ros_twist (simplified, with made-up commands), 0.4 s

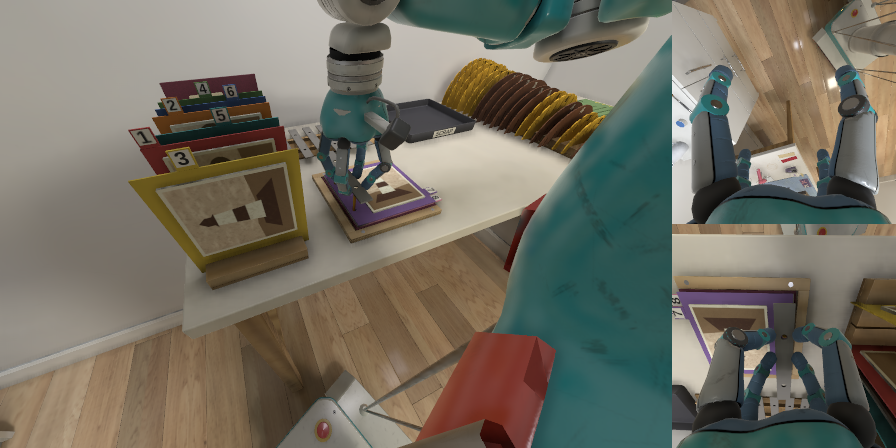R 320 -280 46, -2 -3 -100, 92 40 -3, 29, tips 0 -21 122, 22 0 122, 0 21 123, -21 0 123. L 344 467 347, 0 1 -100, 0 -100 -1, 126, tips 0 73 123, 73 0 123, 0 -73 123, -73 0 123. Base. Head -45 46. Camera 133 -57 248, 49 -49 -72, -71 -71 0

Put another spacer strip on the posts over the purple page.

right_twist: {linear: {x: -0.001, y: 0.000, z: -0.015}, angular: {x: 0.00, y: 0.00, z: 0.00}}
right_gripper: {position: 0.014}
right_thumb: {thumb_x: 0.000, thumb_y: 0.000, thumb_z: 0.000}
right_index: {index_x: 0.000, index_y: 0.000, index_z: 0.000}
right_middle: {middle_x: 0.000, middle_y: 0.000, middle_z: 0.000}
right_ring: {ring_x: 0.000, ring_y: 0.000, ring_z: 0.000}
left_twist: {linear: {x: 0.000, y: 0.000, z: 0.000}, angular: {x: 0.00, y: 0.00, z: 0.00}}
left_gripper: {position: 0.126}
left_thumb: {thumb_x: 0.000, thumb_y: 0.000, thumb_z: 0.000}
left_index: {index_x: 0.000, index_y: 0.000, index_z: 0.000}
left_middle: {middle_x: 0.000, middle_y: 0.000, middle_z: 0.000}
left_ring: {ring_x: 0.000, ring_y: 0.000, ring_z: 0.000}
cmd_vel: {linear: {x: 0.000, y: 0.000}, angular: {z: 0.000}}
head: {pan: 0.00, tilt: 0.00}
